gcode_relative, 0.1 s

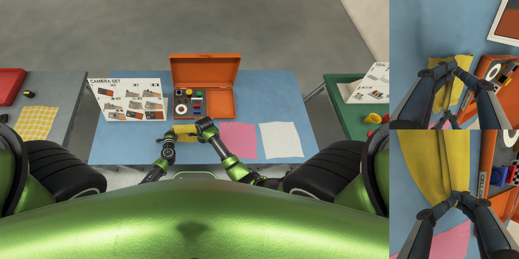R 422 -43 51, 50 4 -87, 86 4 50, 0, tips 0 -3 146, 12 2 146, -12 6 148. L 404 135 50, 50 -3 -86, 86 11 50, 0, tips 0 6 146, 12 -2 147, -12 -4 148. Base. Head 0 69. Camera 87 1 953, 36 0 -93, 0 -100 0

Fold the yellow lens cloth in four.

T1 G91 G1 X-4.3 Y-0.3 Z-2.0 A0.0 B0.1 C0.2 S0.0
T2 G91 G1 X-4.0 Y-0.1 Z-1.7 A0.1 B0.0 C0.4 S0.0
